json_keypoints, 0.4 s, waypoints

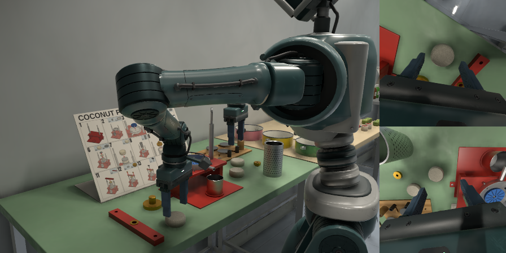R 304 -208 152, -2 1 -100, 12 99 1, 73. L 355 177 55, 0 -1 -100, 9 100 -1, 75. Base. Camera -38 929 485, 41 -88 -24, -91 -42 0
{"right": {"points": [306.9, -209.3, 271.7, 298.8, -254.4, 151.4, 309.7, -162.1, 152.0]}, "left": {"points": [355.7, 177.5, 174.7, 359.8, 223.9, 54.4, 351.1, 129.8, 54.9]}, "base": [0.0, 0.0, 0.000]}

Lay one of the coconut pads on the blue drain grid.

{"right": {"points": [305.4, -235.2, 173.8, 301.6, -281.6, 53.9, 310.1, -189.0, 53.8]}, "left": {"points": [355.7, 177.2, 174.9, 359.8, 223.7, 54.7, 351.1, 129.6, 55.1]}, "base": [-0.1, 0.1, 0.000]}
